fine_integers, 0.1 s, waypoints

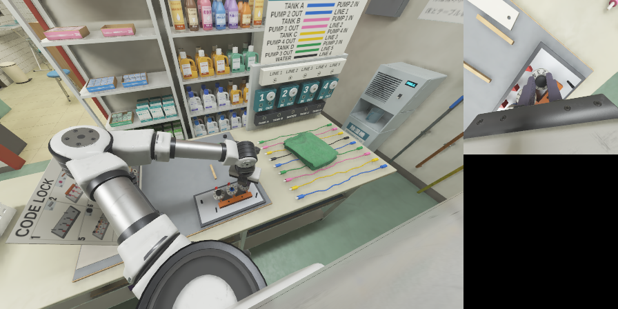R 560 -209 75, 16 -14 -98, -64 -77 0, 22. Base. Camera 244 -28 630, 64 -24 -73, -36 -93 0
55985,-20909,7493,28697,-10371,3053,2241,0,0,0

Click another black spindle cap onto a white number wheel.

55998,-20877,6409,28782,-10412,3018,1386,6,-38,0
